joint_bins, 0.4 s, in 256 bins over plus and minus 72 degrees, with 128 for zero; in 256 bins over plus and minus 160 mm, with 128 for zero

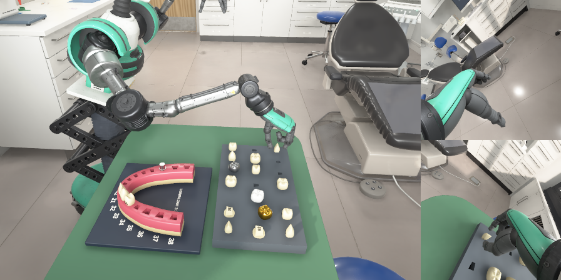R joints 72 50 -36 75 55 -70 9, 698 -386 53, -1 -1 -100, 100 2 -1, 16, tips 15 25 125, 15 69 125, 6 43 74, -10 40 66, -21 39 60. L joints 8 75 59 118 87 -105 16, 408 435 278, 0 0 -100, -100 0 0, 96, tips 15 12 123, 21 -106 124, 4 -106 125, -13 -107 122, -28 -104 102. Torso joints 115. Base. Camera 584 -1186 584, -10 83 -55, 99 11 -1

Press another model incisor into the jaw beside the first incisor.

127 128 128 128 128 129 128 35 128 131 127 128 128 128 128 128 128 128 128 128 128 128 128 128 128 128 128 128 128 128 255 128 128 128 128 128 128 128 128 128 128 128 128 128 128 128 128 128 128 128
